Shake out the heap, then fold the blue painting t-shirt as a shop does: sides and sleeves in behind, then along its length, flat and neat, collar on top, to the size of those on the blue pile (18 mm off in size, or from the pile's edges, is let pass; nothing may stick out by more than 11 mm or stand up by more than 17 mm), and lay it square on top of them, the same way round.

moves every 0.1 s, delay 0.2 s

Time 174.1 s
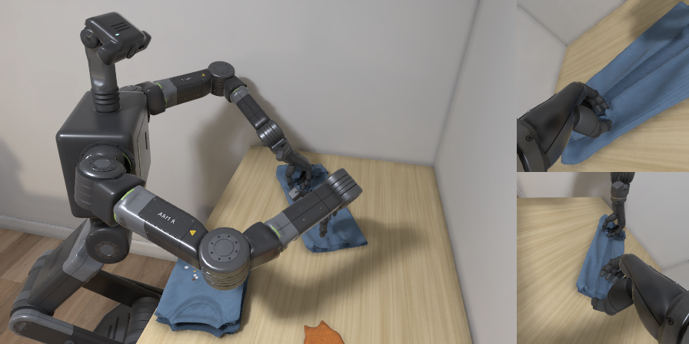C532 R543670457500600501497499600047t515516624i521578625m504578625r488578621l472580609e485633387 L534689530495600500401495488020t515471625i521436626m504436626r487436622l472433609e467613588

Lt500494500i500507500m500506500r500506500l500505500
Lt500494499i500507499m500506499r500506500l500505500
Lt500494499i500508499m500506499r500506500l500505500
Lt500494500i500506499m500505500r500506499l500505500
Li500506499m500505500r500506499l500505500
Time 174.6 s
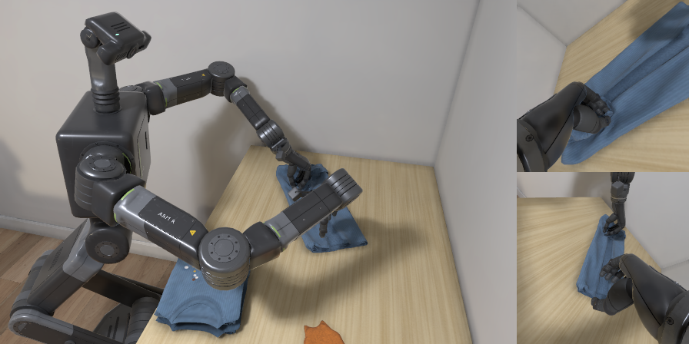C532 R543670457500600501496499600047t515516624i521578625m504578625r488578621l472580609e485633387 L534689530495600500401495488002t515463624i521446626m504445625r487445622l472441609e467613588

Lt500493499i500506498m500505500r500505500l500505500
Li499503499m500501499l501506500
Lt502481493i498510496m500505497
Lt504467485i498518492m501509495
Lt506459478i498524489m501512494l500501500
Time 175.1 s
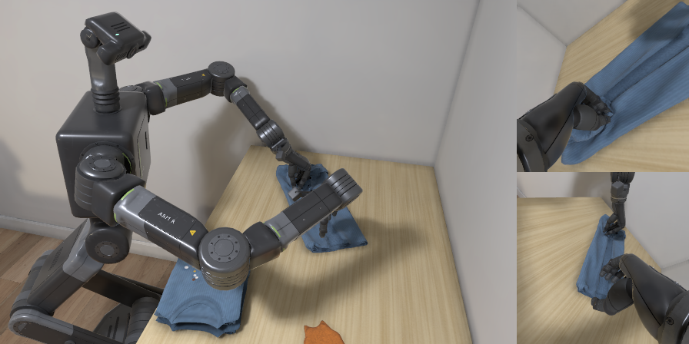C532 R543670457500600501497499600047t515516624i521578625m504578625r488578621l472580609e485633387 L534689530495600500401495488000t514461625i521448626m504448626r487453622l472450609e467613588

hold
hold
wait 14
L500496500
L501493500500501502500
L503490500499501503500
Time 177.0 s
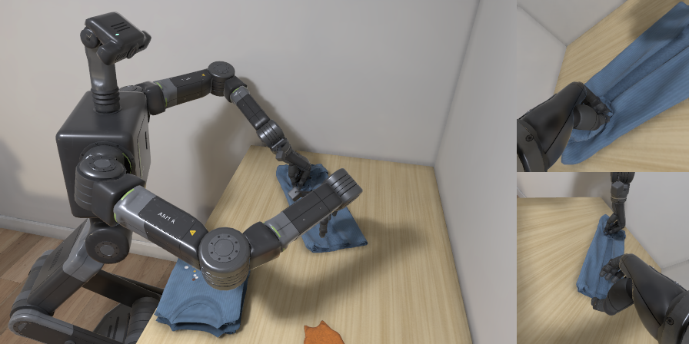C532 R543670457500600501497499600047t515516624i521578625m504578625r488578621l472580609e485633387 L534689530495600500401495488000t513460625i521448626m504449626r487453622l472451609e467613588

L503488500499501504500
L504487500499502504500
L506488499500503505500
L506491499500503505500
L506494499500503505500
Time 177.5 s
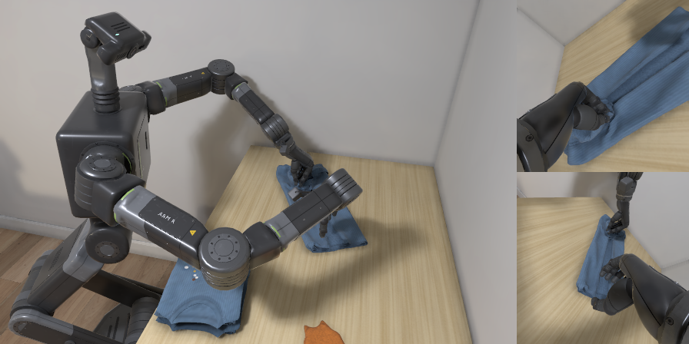C532 R543670457500600501497499600047t515516624i521578625m504578625r488578621l472580609e485633387 L536685530490599499401490490000t514460625i521448626m504449626r487453622l472451609e467611587

L506495500499502505500
L507495500499503505500
L507496500500503505500
L507497500500503504500e506497490
L506498500500503504500e506498490
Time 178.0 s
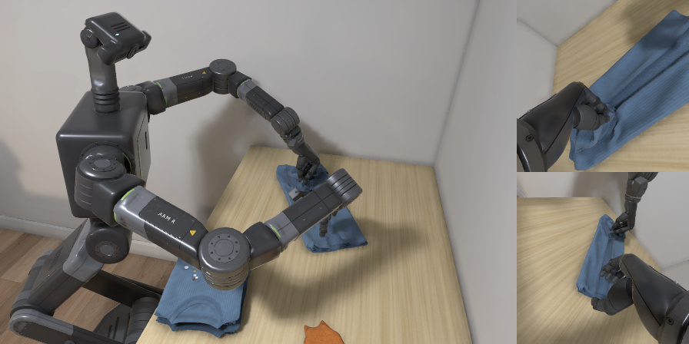C532 R543670457500600501496499600047t515516624i521578625m504578625r488578621l472580609e485633387 L539682529480598499402480495000t514460625i521448626m504449626r487453622l472451609e469610584

L506497500500503503500
L504499500500502503500
L503499500500501502500
L501499500
hold
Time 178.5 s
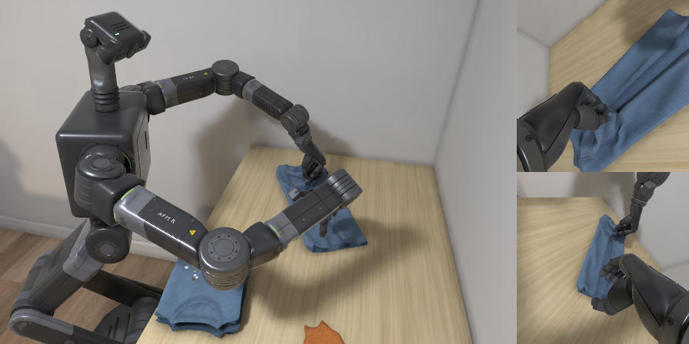C532 R543671457500600501497499600047t515516624i521578625m504578625r488578621l472580609e485633387 L542681529474596500404474500000t514460625i521448626m504449626r487453622l472451609e472609579

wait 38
Li498524488
hold
hold
hold
Li497525488
hold
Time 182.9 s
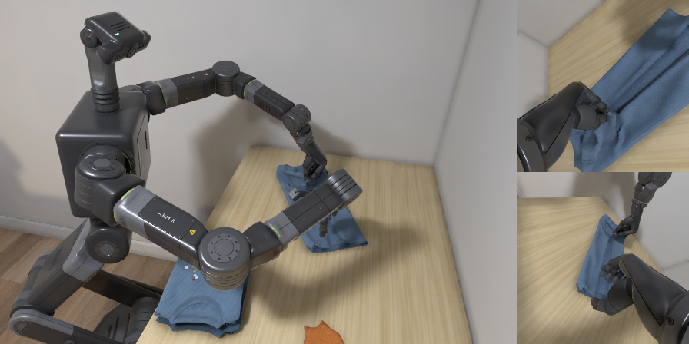C532 R543670457500600501497499600047t515516624i521578625m504578625r488578621l472580609e485633387 L543681529473596500404473500000t514458625i522447626m504449626r487453622l472451609e472610579

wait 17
L501499500500501501500
L503499500500502502500
L505500500500503504500
L506500501500503505500
L507501501500504505500
L508501501500504506500
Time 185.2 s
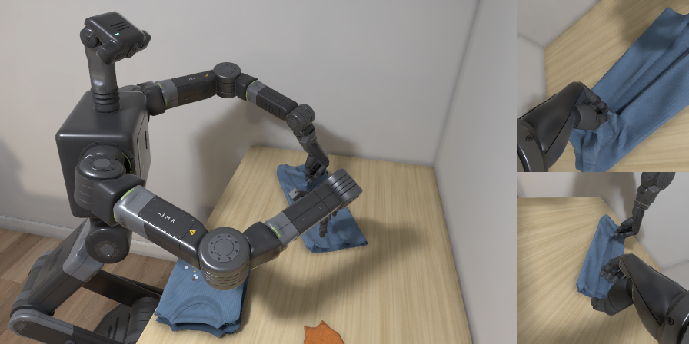C532 R543670457500600501497499600047t515516624i521578625m504578625r488578621l472580609e485633387 L545681529469595501405469503000t514458625i522447627m504449626r487453622l472451609e473611577

L508502500501505506500
L508502500501505506500
L508504501501505506500
L507505501501504506500
L507506501501504505500
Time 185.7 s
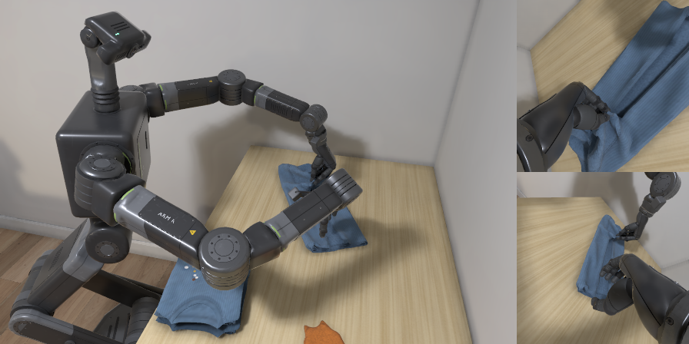C532 R543670457500600501496499600047t515516624i521578625m504578625r488578621l472580609e485633387 L549682530459591505409459510000t514458625i522447627m504449626r487453622l472451609e478614568

L506507501501504505500
L504506501500503504500
L503504500500502503500
L501502501
hold
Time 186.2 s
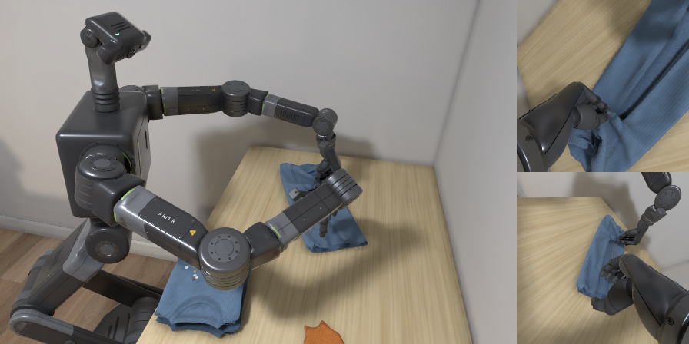C532 R543671456500600501497499600047t515516624i521578625m504578625r488578621l472580609e485633387 L552686530451587508414451515000t514458625i522447627m504449626r487453622l472451609e481619556

hold
hold
hold
L497499500
L495500500500500499500
L494501501
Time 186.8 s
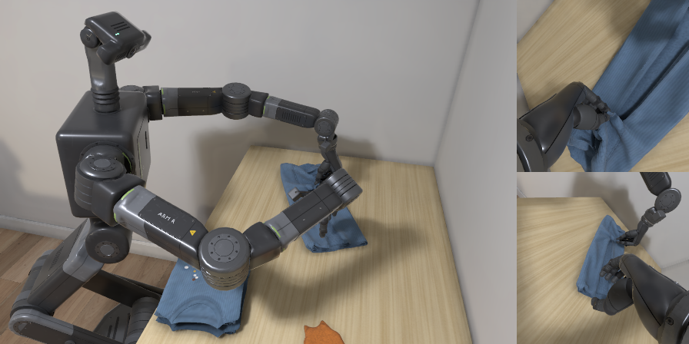C532 R543670456500600501497499600047t515516624i521578625m504578625r488578621l472580609e485633387 L552686530451587508415450515000t514458625i522447627m504449626r487453622l472451609e482620554

L493501501500500498500
L492501500
L492501501500500498500
L493501501
L495501501
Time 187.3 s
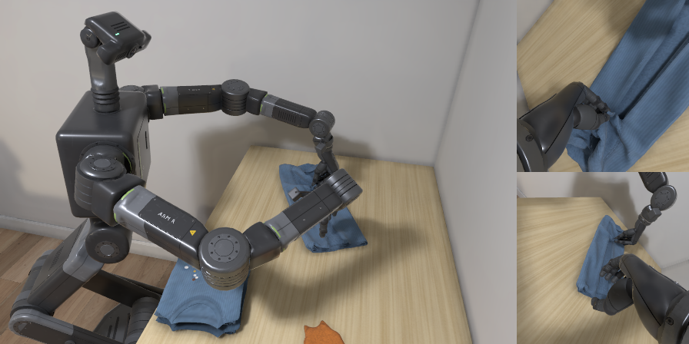C532 R543670457500600501497499600047t515516624i521578625m504578625r488578621l472580609e485633387 L550687530453588509414452515000t514458625i522447627m504449626r487453622l472451609e481619559

hold
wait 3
Li496525488
Lt504474487i497516493m501505496r500495500l499495501
Lt502497497i499498499m500493499r500490500l498487501
Lt501514500i500489499m500486500r499482500l500482500
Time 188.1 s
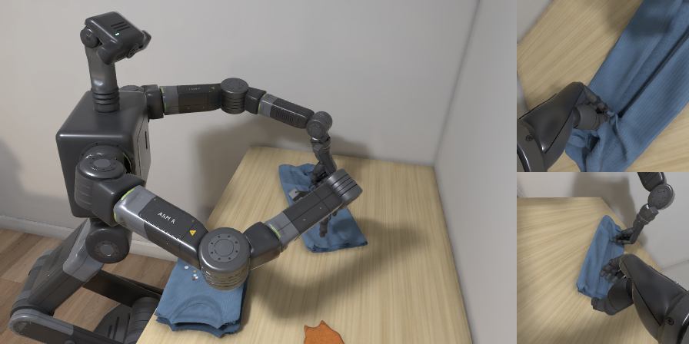C532 R543670457500600501496499600047t515516624i521578625m504578625r488578621l472580609e485633387 L549688530453588509413453515000t514458625i522447627m504449626r487453622l472451609e480619562

Lt502518501i501486500m501487500r500487500
Lt501518501i500487499m501489500r501491500l501494499
Lt500507500i500495499m500496500r501495500l501496499
Lt500501500i500500499
Lt500498500l500498500
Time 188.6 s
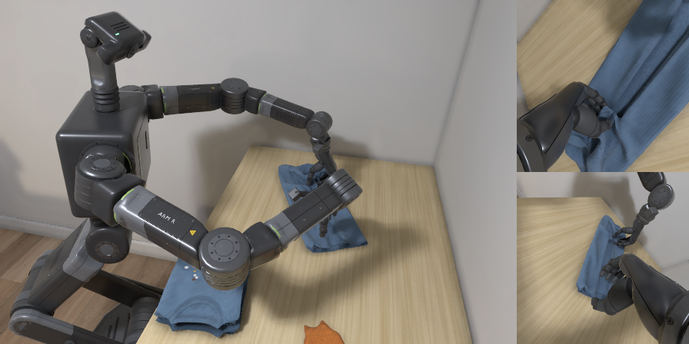C532 R543670457500600501496499600047t515516624i521578625m504578625r488578621l472580609e485633387 L549688530453588509413453515028t515475624i521431626m504433625r487435622l472433609e480619562

hold
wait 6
L501498500499500498500
L503498500499500497500
L506497500499500496500
L508497499499500495500
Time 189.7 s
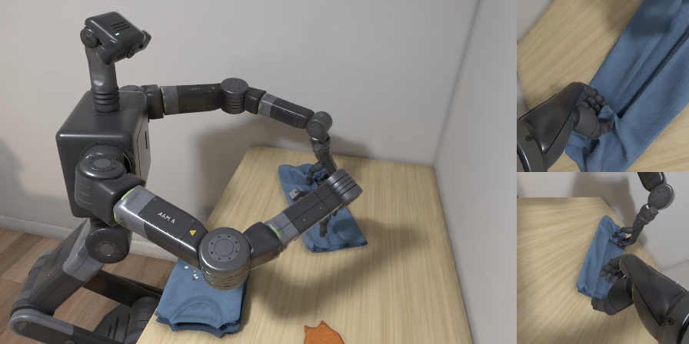C532 R543671456500600501497499600047t515516624i521578625m504578625r488578621l472580609e485633387 L549688530455589508413454516026t515474624i521432625m504433625r488432622l472430609e480619563

L507496499499500494500
L505495500498500494500
L504493501498500493500e498494508
L503492501499500493500
L502490501499500493500
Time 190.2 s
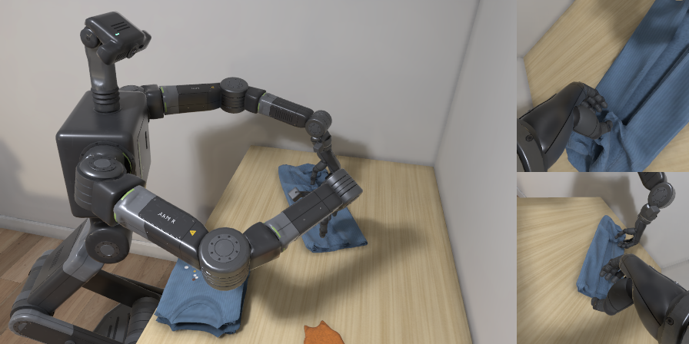C532 R543671456500600501497499600047t515516624i521578625m504578625r488578621l472580609e485633387 L553687529463593506409462517026t515474624i521432625m504433625r488432622l472430609e479618565

L501489501499500493500
L500490503498500494500
L499490504499500495500
L499489505499500495500
L498488505499501495500
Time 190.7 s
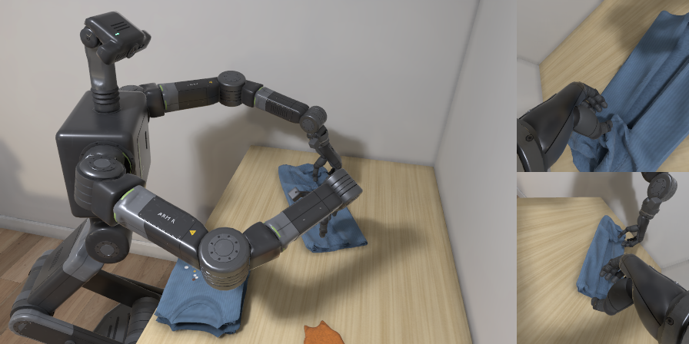C532 R543670457500600501497499600047t515516624i521578625m504578625r488578621l472580609e485633387 L555683530473596505405472517026t515474624i521432625m504433625r488432622l472430609e477615570

L497488507499501496500
L496487508499501496500
L496487510499500496500
L495486511499500496500
L494486512499501496500
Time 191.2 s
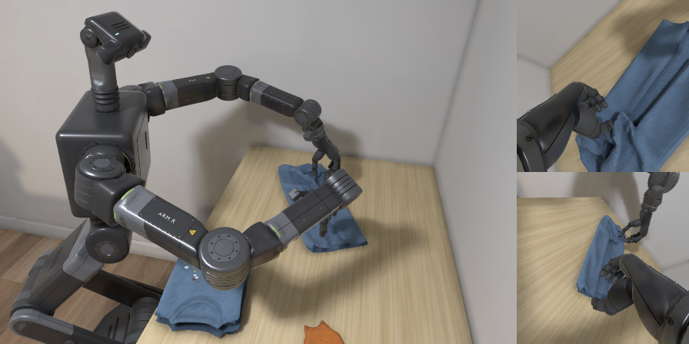C532 R543670457500600501497499600047t515516624i521578625m504578625r488578621l472580609e485633387 L555678533481598504404480519026t515474624i521432625m504433625r488432622l472430609e474612576

L494486513499501496500
L493485514499501496500e488491516
L492484515499500496500
L491484516499500495500
L490484516499501496500
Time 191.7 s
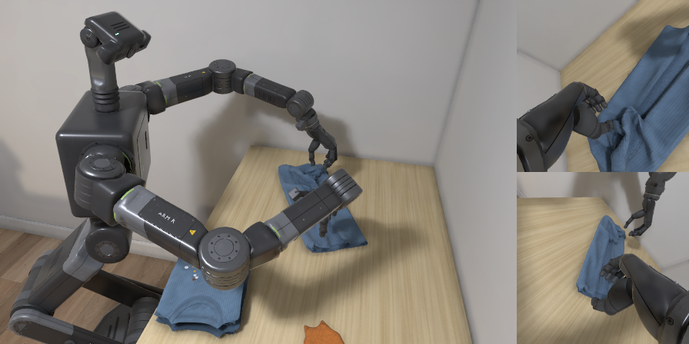C532 R543671457500600501497499600047t515516624i521578625m504578625r488578621l472580609e485633387 L553671539488599502403488520026t515474624i521432625m504433625r488432622l472430609e468609585

L490484516499501496500
L491485515499501497500
L493488512500500497500
L494491509500500498500
L496495505
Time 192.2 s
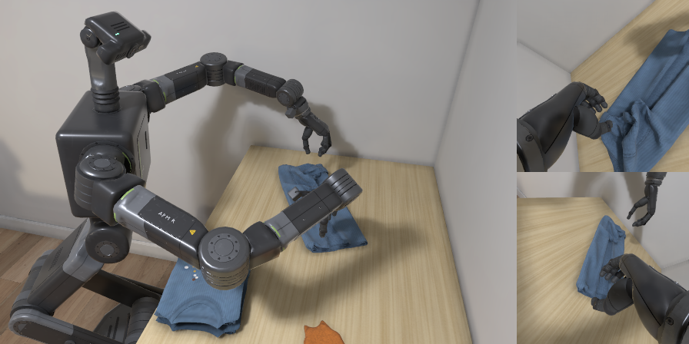C532 R543670457500600501497499600047t515516624i521578625m504578625r488578621l472580609e485633387 L548663547496600500402496521026t515474624i521432625m504433625r488432622l472430609e459606595

hold
hold
L501502500500501502500t500503500i500497500m500497500r500497500l500497500
L503505501501502503500t500505500i500496500m500495500r500495500l500495500
L506509502502503505500
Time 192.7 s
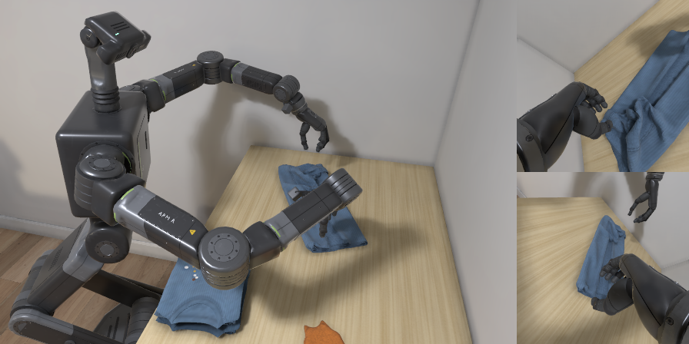C532 R543670457500600501497499600047t515516624i521578625m504578625r488578621l472580609e485633387 L547662549497600500402497521026t515474624i521432625m504433625r488432622l472430609e458606596

L508511503502504507500
L511514503502505509500
L512515503503506509500
L511515502503505509500
L509513502503505508500
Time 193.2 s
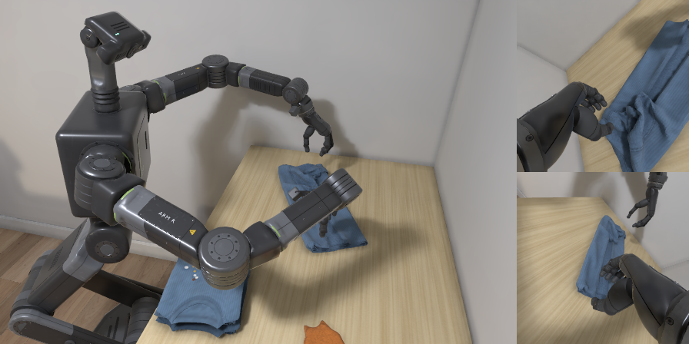C532 R543670457500600501496499600047t515516624i521578625m504578625r488578621l472580609e485633387 L551667551487599503404486526035t515478624i521428625m504428625r488427622l472425609e464608591

L507510502502504506500
L504507502502503504500
L502503501501501502500
hold
hold
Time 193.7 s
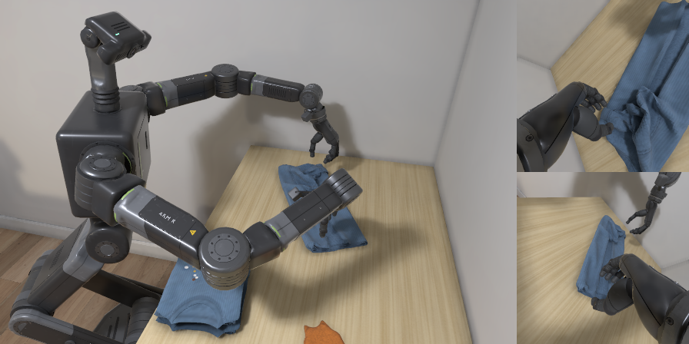C532 R543670457500600501497499600047t515516624i521578625m504578625r488578621l472580609e485633387 L555673552474596509410472533035t515478624i521428625m504428625r488427622l472425609e472613579

hold
L497499498500498499500
L495499496500497498500
L494499493500495497500
L493500491499493497500e496493506
L492503489499491496500
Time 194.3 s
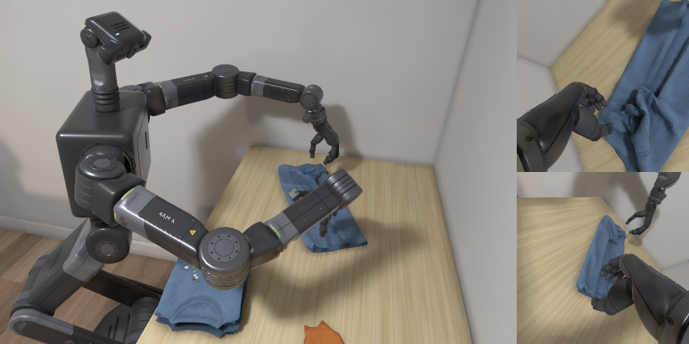C532 R543671457500600501497499600047t515516624i521578625m504578625r488578621l472580609e485633387 L555674551475597509408474531035t515478624i521428625m504428625r488427622l472425609e471612581

L492505489499490496500
L492508491499490496500
L493509493499490495500
L494511495499490495500
L495512496499490496500
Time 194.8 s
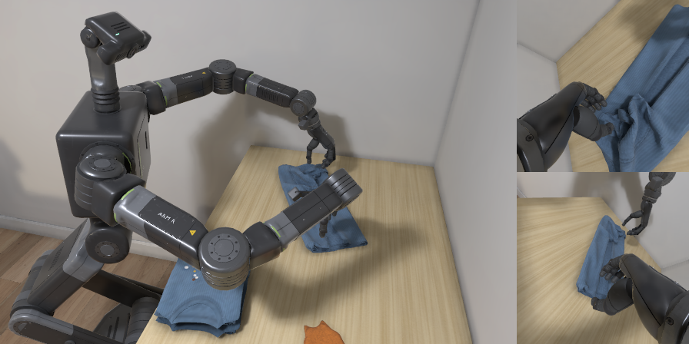C532 R543670457500600501497499600047t515516624i521578625m504578625r488578621l472580609e485633387 L552676546480598504404480517035t515478624i521428625m504428625r488427622l472425609e469610584

L496515498499492496500
L497516499500494496500
L498515500500496497500
L498513499500498498500
L498508500
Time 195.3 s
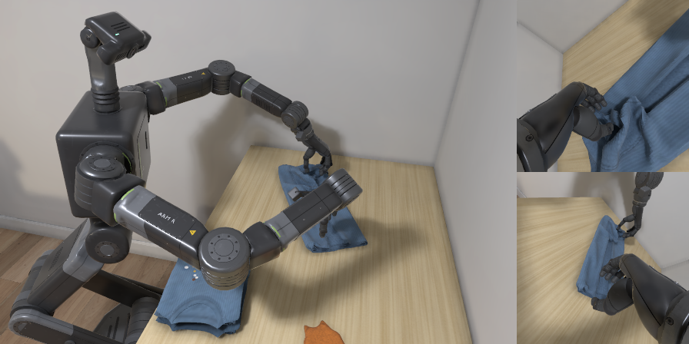C532 R543670457500600501496499600047t515516624i521578625m504578625r488578621l472580609e485633387 L550683544488599500401487502035t515478624i521428625m504428625r488427622l472425609e467612586

L498502500500500499500
hold
hold
hold
Lt500494500i500504500m500505500r500506500l500505500
